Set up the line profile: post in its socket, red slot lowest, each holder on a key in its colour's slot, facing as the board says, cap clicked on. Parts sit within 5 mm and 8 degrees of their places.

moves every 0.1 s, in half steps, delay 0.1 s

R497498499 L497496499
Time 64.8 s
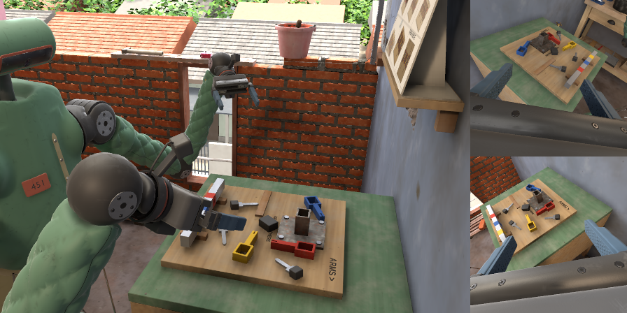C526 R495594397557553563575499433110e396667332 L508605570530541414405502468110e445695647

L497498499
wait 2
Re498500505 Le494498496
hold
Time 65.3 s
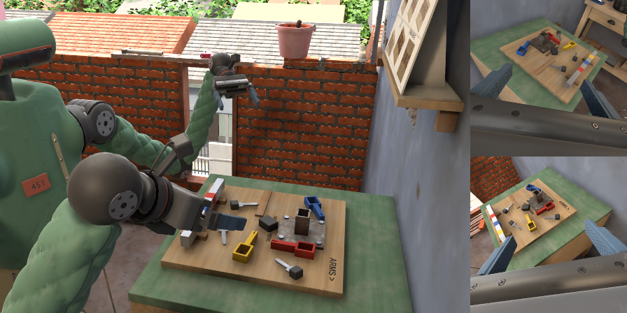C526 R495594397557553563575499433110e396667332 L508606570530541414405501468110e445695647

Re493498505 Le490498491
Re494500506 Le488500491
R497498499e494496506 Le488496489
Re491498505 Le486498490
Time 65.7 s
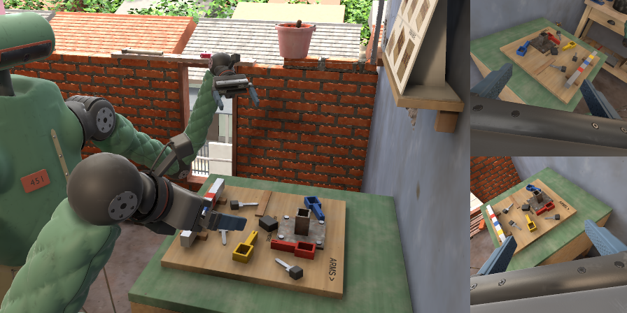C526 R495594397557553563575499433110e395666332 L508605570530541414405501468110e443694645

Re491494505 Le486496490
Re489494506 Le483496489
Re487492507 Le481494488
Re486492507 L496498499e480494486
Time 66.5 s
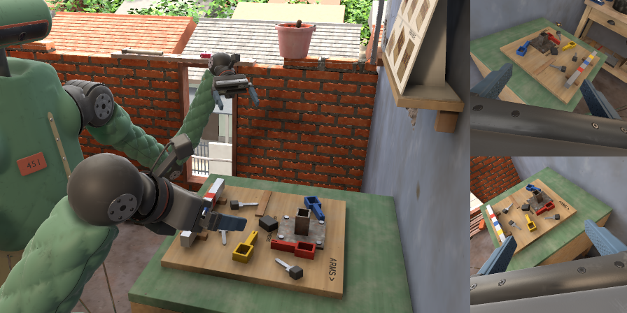C526 R495595397557553563575499433110e388662334 L508605570530541414405501468110e435692640

Re482486508 Le473486482
Re482484510 Le470484481
Re482484510 Le470484481
Re482484510 Le472482480
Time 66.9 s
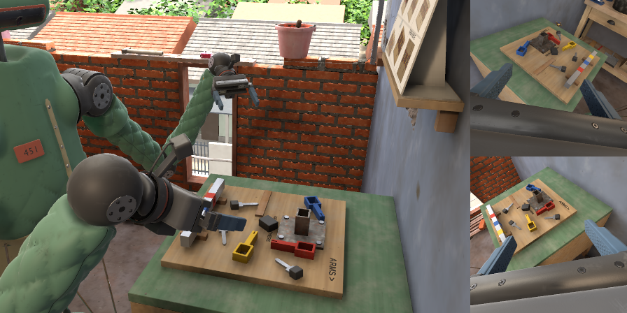C526 R495595397557553563575499433110e383659335 L508606570530541414405501468110e428689636

Re482482510 Le472482480
Re482482510 Le472480480
Re482482510 Le470480481
Re481480511 Le470478481
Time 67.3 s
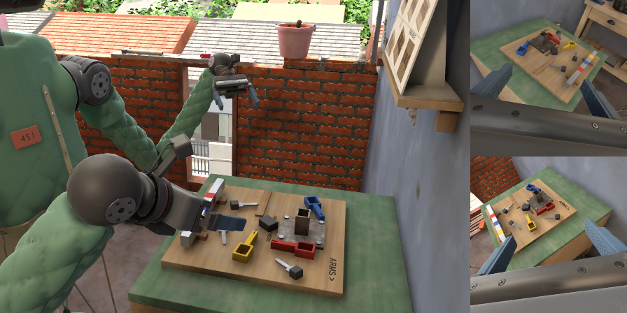C526 R495595397557553563575499433110e378655336 L508606570530541414405501468110e422686631

Re482480510 Le470476481
Re483480512 Le473476482
Re483480512 Le473474482
Re483478512 Le473474482
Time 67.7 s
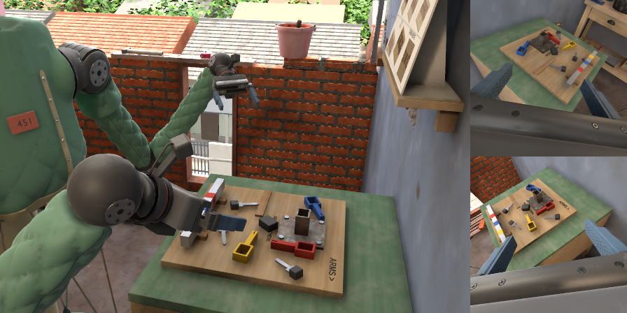C526 R495595397557553563575499433110e373650338 L508606570530541414405501468110e415682627

Re483478512 Le473472482
Re483476512 Le473472482
Re485476512 Le474472481
Re485476512 Le474472481
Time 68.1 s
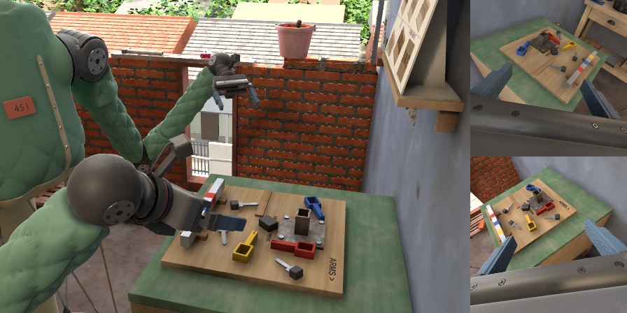C526 R495595397557553563575499433110e368646340 L508606570530541414405501468110e408676624

Re486476513 Le477470483
Re486478513 Le477470483
Re488476513 Le477468483
Re486474513 Le477466483
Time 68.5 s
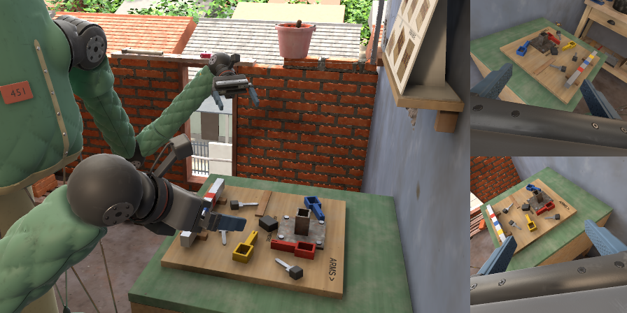C526 R495595397557553563575499433110e364641342 L508606570530541414405501468110e401671620

Re488474513 Le477468483
Re488474513 Le480466484
R497496499e488474513 Le480466484
Re488474515 Le481466483
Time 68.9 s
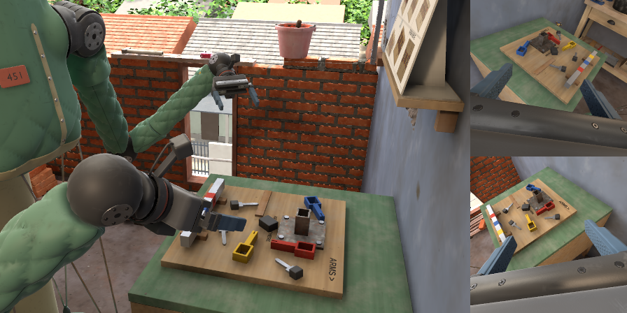C526 R495595397557553563575499433110e359635345 L508606570530541414405501468110e395664616

Re488474515 Le482466485
Re491476512 L497496499e485468486
Re493478511 Le490472489
Re497482510 Le492476490
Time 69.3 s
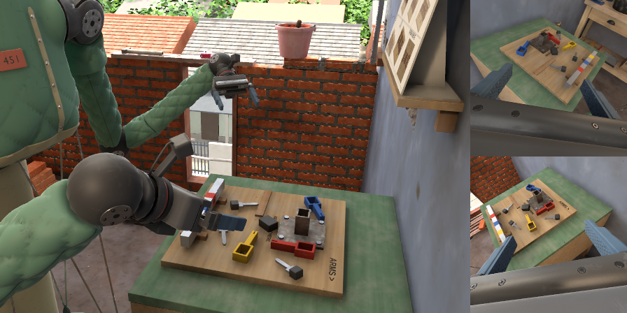C526 R495595397557553563575499433110e355629347 L508606570530541414405501468110e390657613

Re497484510 Le495478491
Re499486509 Le495480493
Re500486506 Le498482494
Re502488506 Le500484494
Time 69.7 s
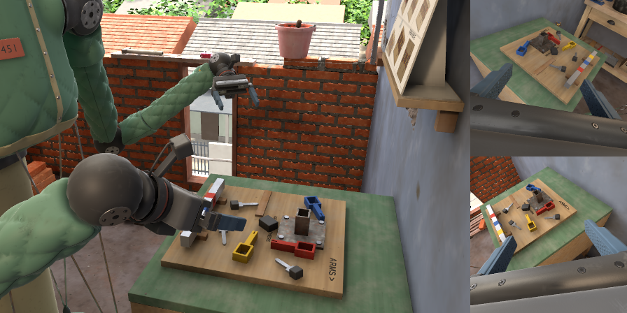C526 R495595397557553563575499433110e353626348 L508606570530541414405501468110e386652611

hold
Re504492505 Le503488497
hold
Re504492505 L497494499e503490497
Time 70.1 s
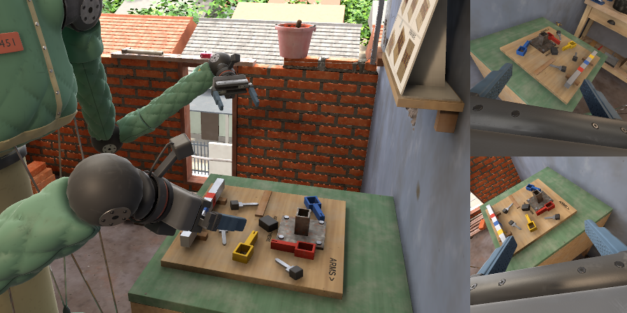C526 R495595397557553563575499433110e352624349 L508606570530541414405501468110e385650610

R496498499
hold
hold
hold
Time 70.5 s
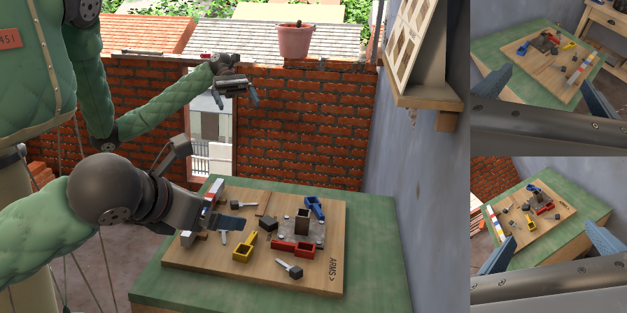C526 R495595397557553563575499433110e351623350 L508605570530541414405501468110e384648609

R496504512
R494514532
R490532561498496501500
R485546586497492503493
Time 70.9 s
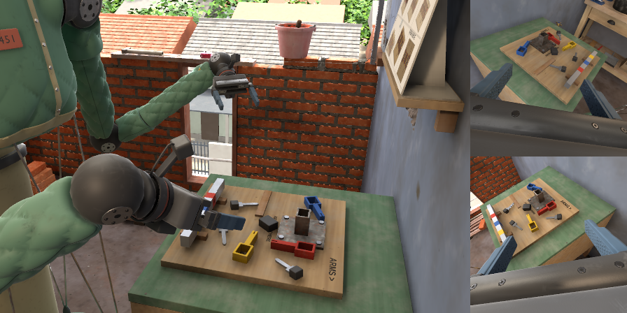C526 R494597401557553563575499434110e351624351 L508605570530541414405501468110e384648609

R483556601495490504500
R483560608494488506484e521532541
R481560610492484507500e529530541
R481560610492482507486e535526539
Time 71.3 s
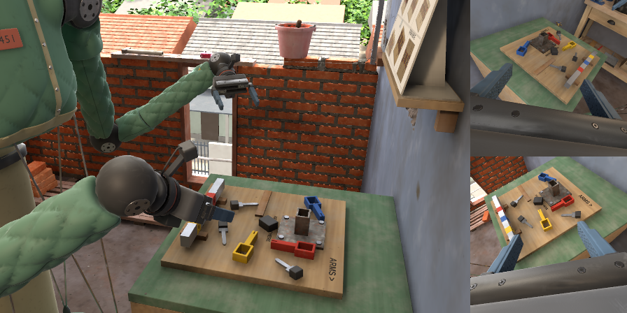C526 R491609423549558565580500440089e352629357 L508605570530541414405501468110e384648609

R481558610489482506500e539524537
R482556612489480506486e542524542
R482554612489480506500
R482554612490480508486
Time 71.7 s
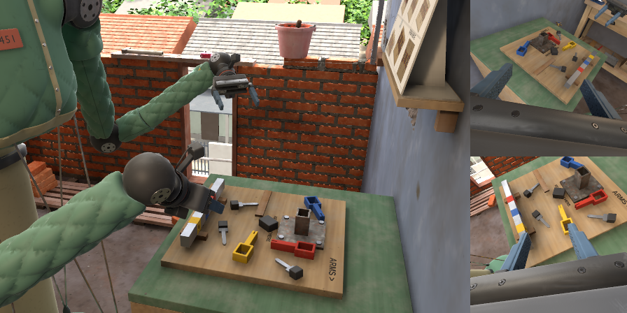C526 R488622446538564567587499451061e358634365 L508605570530541414405501468110e385648609

R482554612487480507500
R482550612487482507500e553520554
R483550614489482504500e553522560
R483548610489482504500e553520560
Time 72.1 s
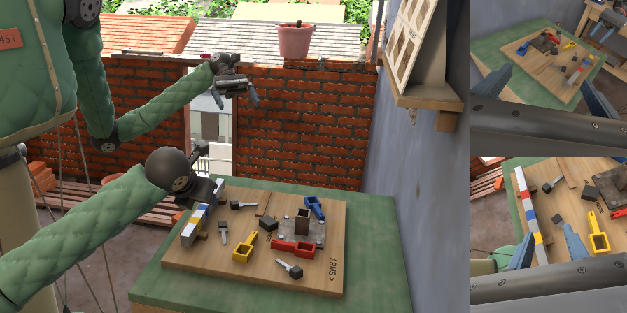C526 R485633470525572565593500464047e368639375 L508605570530541414405501468110e384648609

R486542598491484503500e549516555
R489534582492488503500e541512549
R493526558e528510539
R496516537498496501500e518508528
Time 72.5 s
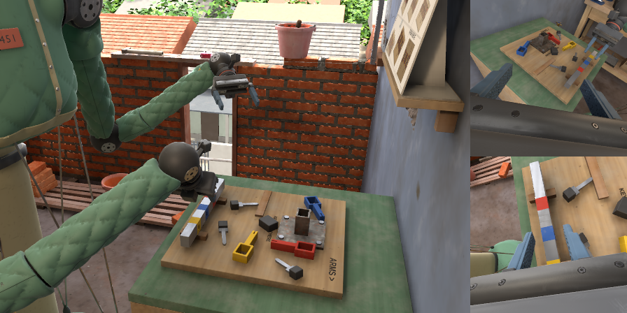C526 R483643490517576562596500474047e376642385 L508605570530541414405501468110e384648609

R496506514
hold
hold
hold
hold
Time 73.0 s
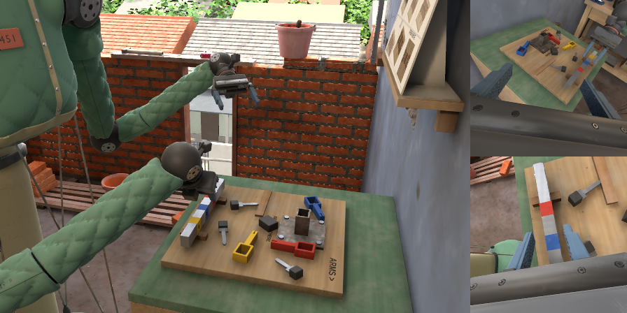C526 R483644493516577562597500475047e377643389 L508605570530541414405501468110e384648609

R497496499
R497494497
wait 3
R497508503
R498520507
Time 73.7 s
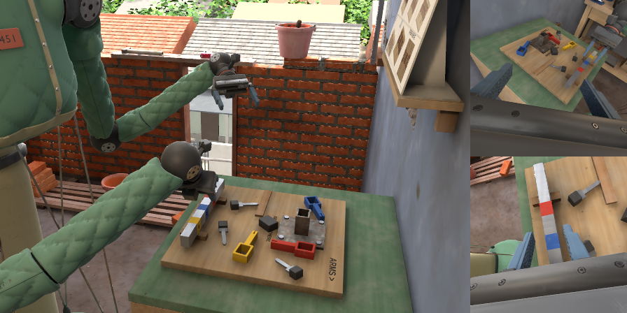C526 R483644493516577562597500475047e377643388 L508605570530541414405501468110e384648609

R500536513
R501548515
R501548515
R500538511
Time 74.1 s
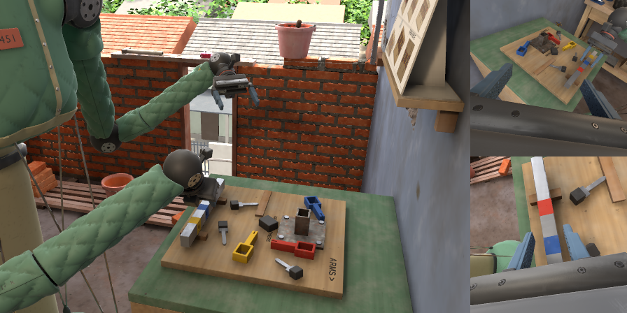C526 R483651495516577562597500475047e376644390 L508605570530541414405501468110e384648609

R498524507
R499512503
hold
hold
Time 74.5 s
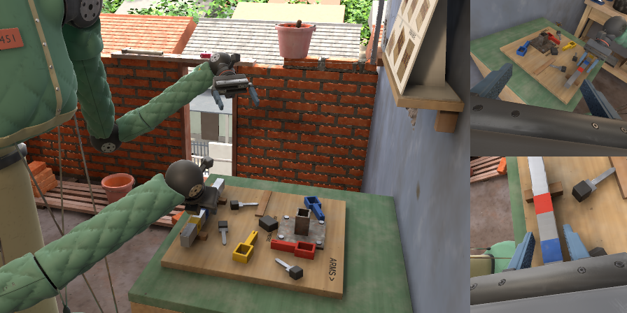C526 R484657497516577562597500475047e375645392 L508605570530541414405501468110e384648609

R497498499500502500460
R497498499500500500460
R497498499500500500460
R497496499500500500460
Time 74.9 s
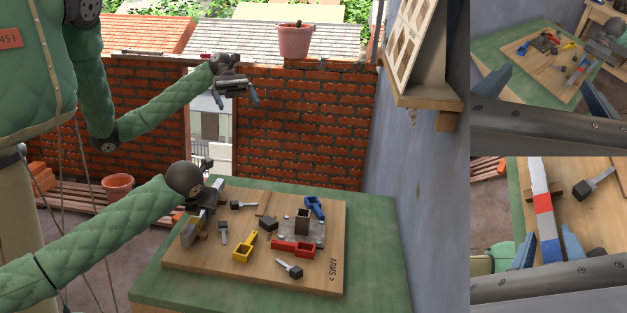C526 R484657497516577562597500474030e375646392 L508605570530541414405501468110e384648609

hold
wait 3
R499482496
R501464491500504500500e514498504
R512440481492520501500e522498509
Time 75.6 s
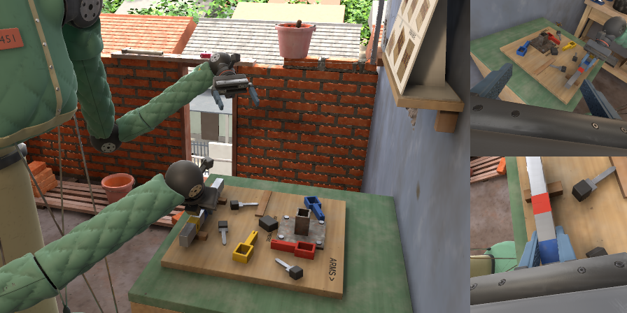C526 R484657497516577562597500474024e375645392 L508605570530541414405501468110e384648609

R521428469483538506500e536496517
R528428465475556513500e551496531
R532440465471568519500e562498550
R536450468470574523500e590478532
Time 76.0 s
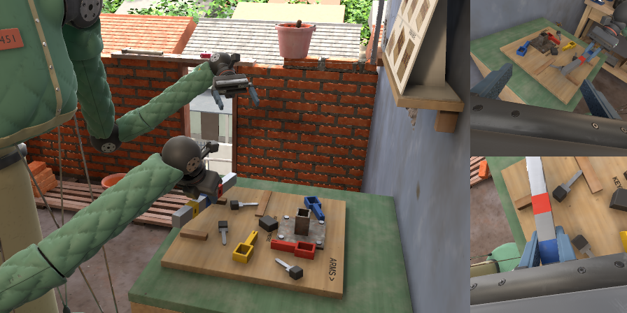C526 R488644492526584548587501451024e380645394 L508605570530541414405501468110e384648609

R536452470473576526500e624442491
R536456470476576529500e642416465
R536456468480576534500e646402464
R534458475487576536500e633400475
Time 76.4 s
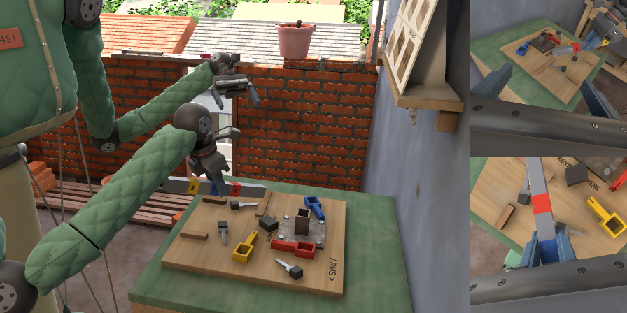C526 R495636486526595515549500413024e402636395 L508605570530541414405501468110e384648609

R535458479492576537500e621398481
R535456484498576537500e607400484
R537456485503576539500e593400482
R540456488509576537500e577404479
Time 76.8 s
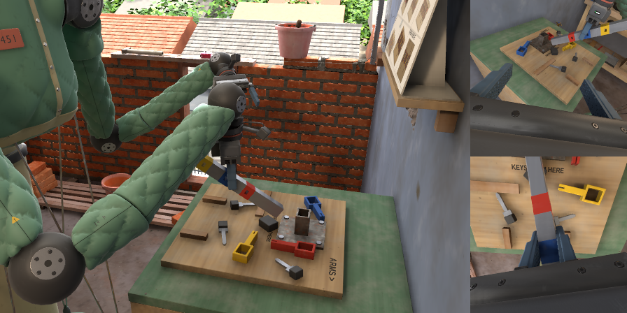C526 R503628481503600500497500400024e426616390 L508605570530541414405501468110e384648609

R544456491513576536500e565404475
R547456496518576534500e554406466
R550458497523574530500e541410460
R557456499528578526500e523440469
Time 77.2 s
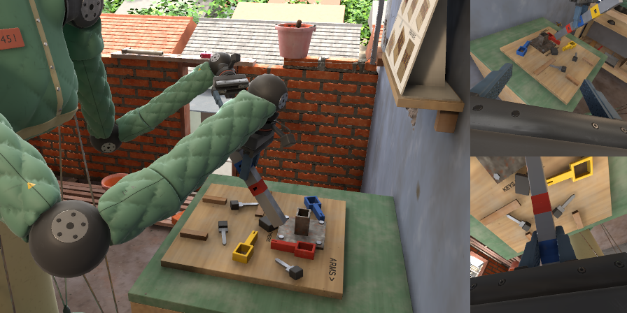C526 R512621480479597513446499416024e439597384 L508605570530541414405501468110e384648609

R559456500529576524500e501490491 L496496499
R563458503534576518500
R569460503534576513500
R575464501537576508500
